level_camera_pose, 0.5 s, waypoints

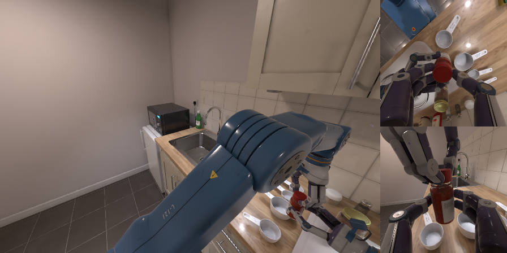R 383 451 309, -47 3 88, 88 3 47, 37, tips 0 -29 146, 12 25 146, -12 26 145. L 379 397 316, 1 100 0, 10 0 100, 29, tips 0 23 145, 12 -24 146, -12 -23 146. Camera 635, -1 38 92, 100 2 0
R596613327453503588588503547037t500500500i500500500m500500500 L595599329501600500510500600029t500500500i500500500m500500500

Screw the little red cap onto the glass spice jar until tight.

R596612327452503588588503548079t500478500i500523501m500522501 L595599329501600500511500599014t500475489i500521493m500520493
